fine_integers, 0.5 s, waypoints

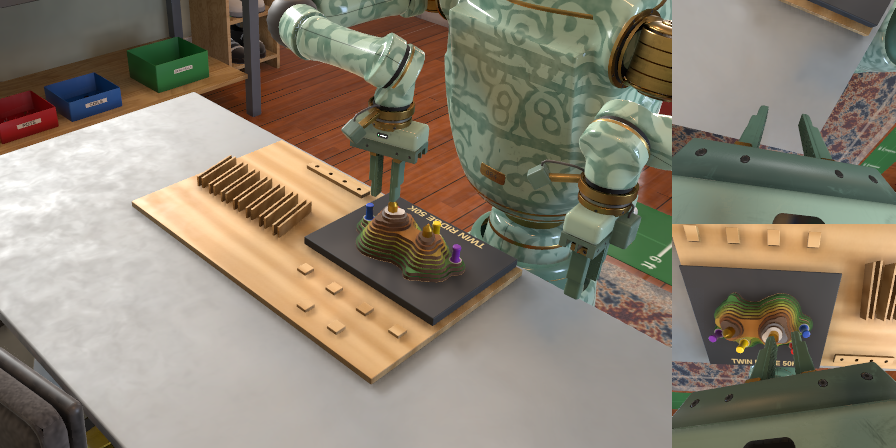R 442 13 128, 1 2 -100, 37 -93 -1, 22. L 395 354 144, 0 0 -100, -98 -18 0, 44. Base. Camera 1154 757 755, -53 -64 -56, -78 62 3
44164,1344,12826,-30715,-5888,-129,2154,39533,35439,14428,-24102,20146,8,4377,0,0,0

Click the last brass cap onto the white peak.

43645,2637,12213,-30859,-5903,-32,2189,39669,35468,14409,-24109,20155,16,4377,3,7,3
